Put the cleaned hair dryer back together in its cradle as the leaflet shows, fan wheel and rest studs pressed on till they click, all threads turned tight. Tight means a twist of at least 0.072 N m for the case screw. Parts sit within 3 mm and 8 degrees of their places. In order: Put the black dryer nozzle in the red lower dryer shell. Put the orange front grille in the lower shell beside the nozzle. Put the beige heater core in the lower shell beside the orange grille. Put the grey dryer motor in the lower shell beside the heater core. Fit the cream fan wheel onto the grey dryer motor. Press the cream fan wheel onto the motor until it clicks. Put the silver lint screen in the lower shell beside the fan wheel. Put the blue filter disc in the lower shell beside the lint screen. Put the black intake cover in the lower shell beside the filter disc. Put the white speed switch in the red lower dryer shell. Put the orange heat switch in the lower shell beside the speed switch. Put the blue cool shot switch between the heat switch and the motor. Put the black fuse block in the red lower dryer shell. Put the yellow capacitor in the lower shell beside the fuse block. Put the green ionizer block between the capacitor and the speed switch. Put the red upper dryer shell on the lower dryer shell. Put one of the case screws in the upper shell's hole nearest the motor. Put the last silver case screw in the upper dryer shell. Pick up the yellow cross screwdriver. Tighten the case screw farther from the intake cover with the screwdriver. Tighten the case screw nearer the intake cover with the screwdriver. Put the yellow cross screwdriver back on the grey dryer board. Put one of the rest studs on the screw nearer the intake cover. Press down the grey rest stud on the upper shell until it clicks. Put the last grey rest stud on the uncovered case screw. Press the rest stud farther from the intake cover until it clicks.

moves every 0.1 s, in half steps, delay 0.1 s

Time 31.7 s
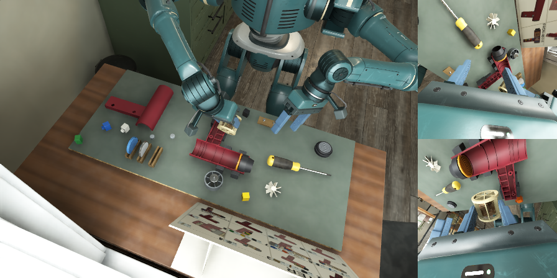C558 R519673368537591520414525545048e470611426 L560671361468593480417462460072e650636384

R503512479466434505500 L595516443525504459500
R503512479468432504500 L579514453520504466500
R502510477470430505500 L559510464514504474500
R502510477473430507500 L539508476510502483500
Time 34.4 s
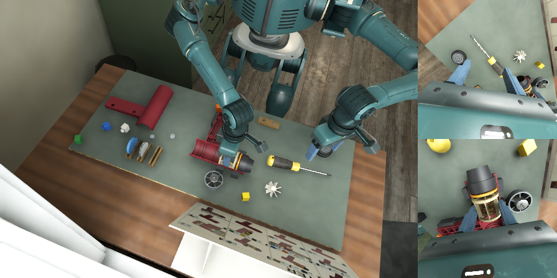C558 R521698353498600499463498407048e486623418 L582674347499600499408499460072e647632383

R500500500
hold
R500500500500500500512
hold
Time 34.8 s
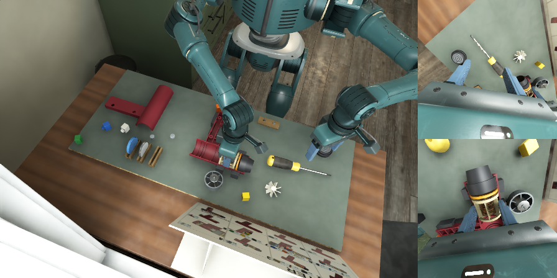C558 R521698353498600499463498407048e486624417 L582674347499600499408499460072e647632383

hold
hold
hold
hold
R500484500
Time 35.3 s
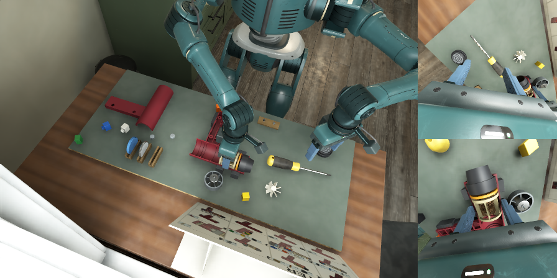C558 R521698353498600499463498407060e486624418 L582674347499600499408499460072e647632383

R500468498500502500500
R494450491498516499500
R487448481493532498511
R478462469488552495500
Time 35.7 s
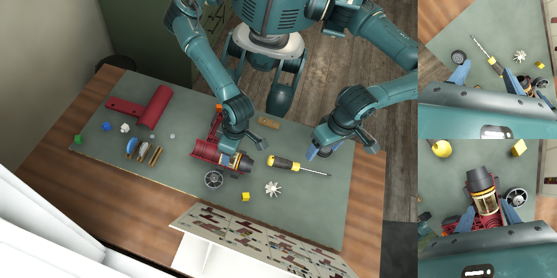C558 R520692353499600498459498409060e485621418 L582674347499600499408499460072e647632383

R471484460485566491500
R466496457485574489500
R466498455487576489500
R468500456488572486500
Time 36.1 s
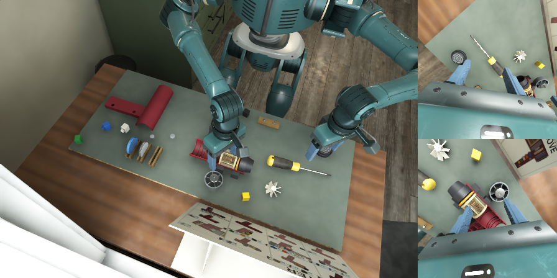C558 R515687345502599488423493436071e483618419 L582675347499600499408499460072e647632383

R474504461488562486500
R481516474491542490500
R491524488495520495500
R497520497
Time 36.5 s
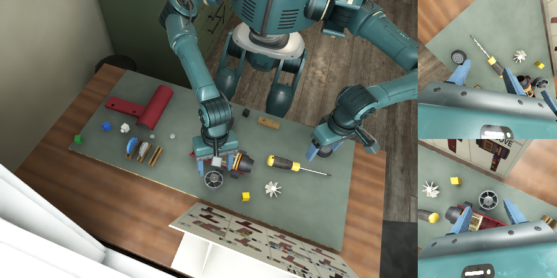C558 R509689337504598479403498477071e482621419 L582674347499600499408499460072e647632383

hold
hold
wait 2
R500512500
R502524501502500500500e507510496
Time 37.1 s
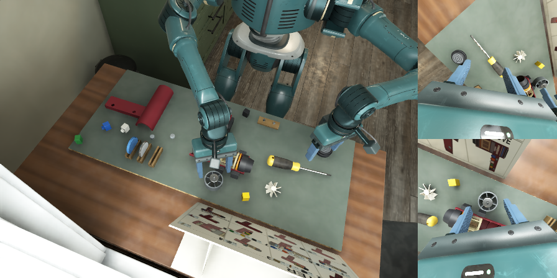C558 R509691337503597478403498478071e482622419 L582674347499600499408499460072e647632383

R502536501e509514496
R502542500
R500546500
R500544500
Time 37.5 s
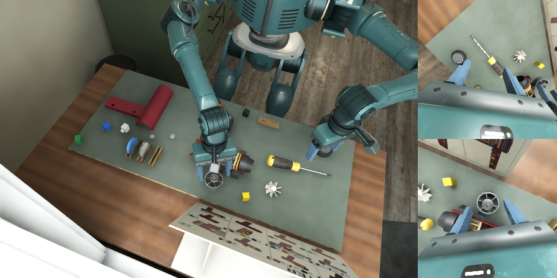C558 R509697337504598479403499478071e483625418 L582674347499600499408499460072e647632383

R500538500
R500530500
R500518500
hold
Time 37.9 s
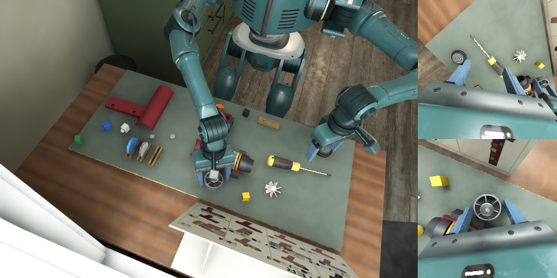C558 R509705337504598479403499478071e484630417 L582674347499600499408499460072e647632383

hold
hold
R500500500500500500483
hold
hold
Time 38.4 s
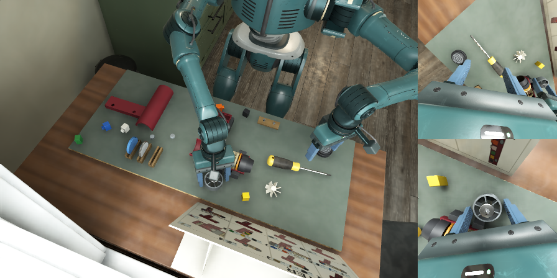C558 R509706337504598478403499478066e485631417 L582674347499600499408499460072e647632383

hold
R500500500500500500496
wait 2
R500482500 L485498506503496503500
R500462500 L466494513504488509500
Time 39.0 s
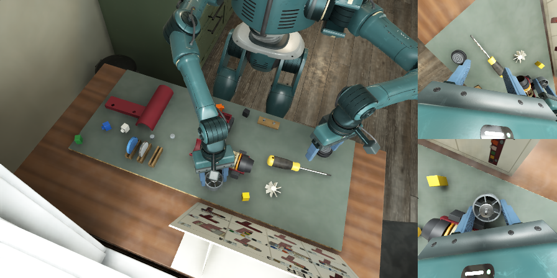C558 R509706337504598479403499477056e485631417 L582674347499600500409499459072e647632383

R500434506499504496500 L441490521508480516500
R500420515496508491500 L421486530512474524500
R499422535492518477500 L402484537515468527500
R500434558489528464500 L391482542518464530500
